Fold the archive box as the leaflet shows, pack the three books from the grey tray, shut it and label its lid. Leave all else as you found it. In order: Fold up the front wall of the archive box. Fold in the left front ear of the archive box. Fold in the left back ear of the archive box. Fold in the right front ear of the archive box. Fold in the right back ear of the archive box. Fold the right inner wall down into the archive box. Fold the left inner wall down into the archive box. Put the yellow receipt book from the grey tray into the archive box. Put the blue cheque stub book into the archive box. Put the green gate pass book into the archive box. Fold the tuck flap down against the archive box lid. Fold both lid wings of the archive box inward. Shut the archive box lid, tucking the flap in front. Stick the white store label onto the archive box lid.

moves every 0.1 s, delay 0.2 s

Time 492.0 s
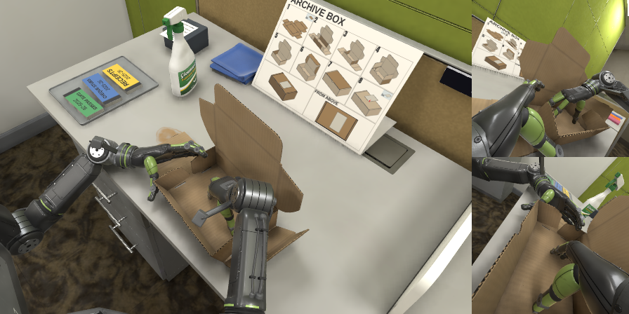C549 R496690373500600503453498588096t515487623i521603625m503611623r487606622l472604602e502659280 L471679388566526430426536443096t514533608i521373609m504371608r491369605l470377585e368711369

L504503500497496503500t501499501i500501500r496506505l501502502
Rt500504501 L504503501496496503500i500501501e498500498
Rt500503501m501493502 L503503501496496504500t500498501i500501501m499501501r495506504e495499501
L504504502497496504500t500498501i500501501l500501501
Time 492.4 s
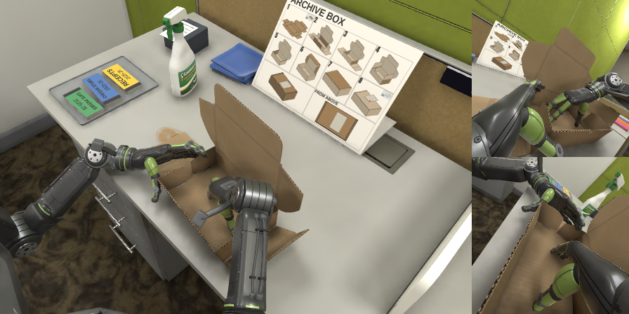C549 R496690373500600502453498588096t515488623i521604625m503612623r487606622l472604602e502659280 L472678388570526434429533438096t515531610i521374610m505372610r492372607l471380590e367712367

Rt500505502 L504504504497496503500m499501501r495505504
Rt500506502m501493503 L505504505496495503500t501498502i500501501
L505504505496495503500
Ri500499501 L504504504i500501501m499501501r494504503l500501501
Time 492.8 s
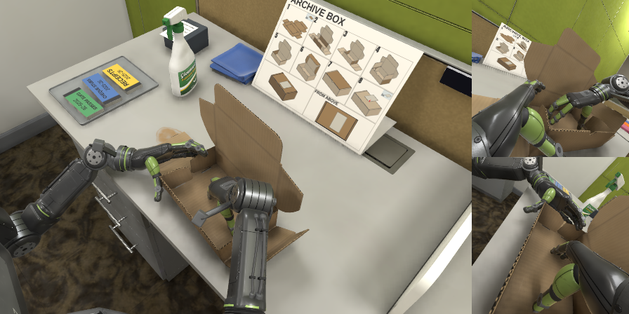C549 R496690373500600502453498588096t515488623i521604625m503612623r487606622l472604602e502659280 L473678389573527438432531433096t514530611i521375611m505374611r493374609l471381590e367711367

L503505503497499502500t501498501i500501501
Rt500503501i500499500 Li500501501m499501501
Lt500498502i500501501r494503502l500501501
Rt500504501
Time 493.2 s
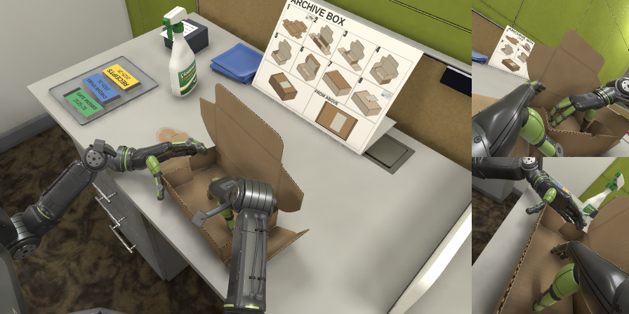C549 R496690373500600503453498588096t515488623i521605624m503612623r487606622l472604602e502659280 L474677390576526440435531430096t515529612i521376612m505375612r493376610l471382591e367712366

Lm499501501r494503503
Rt500506502i500498501 Lt500498501i500501501m499502501r494504503l500501501
Rt500511503i500496502m501491503 Li500502501
Rt500514504i500494502m501490503 Lt500497501i500502501m499502501r494504503l500501502
